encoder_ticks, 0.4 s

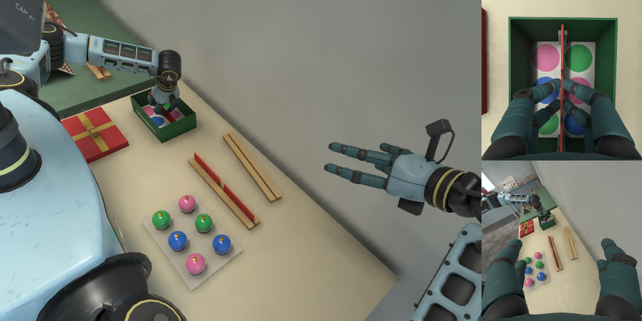R joints 52 48 -19 90 -67 88 -118, 520 -197 355, 14 88 -46, 91 -29 -30, 112, tips 19 -66 131, 19 66 131, -19 66 131, -19 -66 131. L joints 71 70 -89 95 -118 84 31, 458 459 51, -1 37 -93, 100 1 -1, 0, tips 19 7 130, 19 -7 130, -19 -7 130, -19 7 130. Torso joints 698. Base. Camera 103 -323 743, 46 48 -75, 77 -63 7
2635,2597,1832,3068,1290,3055,701,112,19,-66,131,19,66,131,-19,66,131,-19,-66,131,2854,2841,1033,3132,710,3007,2400,0,19,7,130,19,-7,130,-19,-7,130,-19,7,130,698,0,0,2048

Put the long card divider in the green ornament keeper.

2635,2597,1832,3068,1291,3055,701,112,19,-66,131,19,66,131,-19,66,131,-19,-66,131,2841,2834,1028,3121,703,2990,2404,0,19,-6,124,19,14,119,-19,12,120,-19,-14,119,698,0,0,2048
